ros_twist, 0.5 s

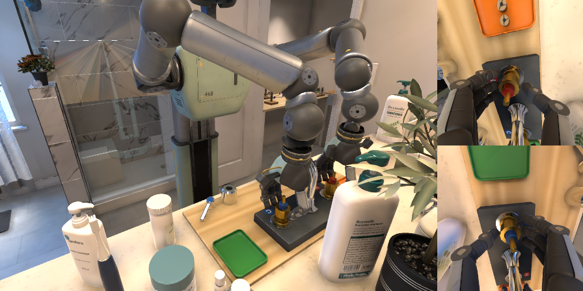R 559 -94 87, -10 0 -99, -99 0 10, 40, tips 0 -29 144, 23 28 147, 0 29 147, -23 28 146. L 561 109 87, -11 3 -99, 96 -26 -11, 41, tips 0 30 145, 23 -28 146, 0 -29 147, -23 -28 147. Base. Camera 863 -468 467, -77 48 -41, 53 85 -1

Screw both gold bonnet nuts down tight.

right_twist: {linear: {x: -0.002, y: 0.005, z: -0.003}, angular: {x: 0.00, y: -0.02, z: 2.04}}
right_gripper: {position: 0.041}
right_thumb: {thumb_x: 0.000, thumb_y: 0.000, thumb_z: 0.000}
right_index: {index_x: 0.000, index_y: 0.000, index_z: 0.000}
right_middle: {middle_x: 0.000, middle_y: 0.000, middle_z: 0.000}
right_ring: {ring_x: 0.000, ring_y: 0.000, ring_z: 0.000}
left_twist: {linear: {x: -0.001, y: 0.005, z: -0.002}, angular: {x: 0.02, y: -0.03, z: 2.04}}
left_gripper: {position: 0.041}
left_thumb: {thumb_x: 0.000, thumb_y: 0.000, thumb_z: 0.000}
left_index: {index_x: 0.000, index_y: 0.000, index_z: 0.000}
left_middle: {middle_x: 0.000, middle_y: 0.000, middle_z: 0.000}
left_ring: {ring_x: 0.000, ring_y: 0.000, ring_z: 0.000}
cmd_vel: {linear: {x: 0.000, y: 0.000}, angular: {z: 0.000}}
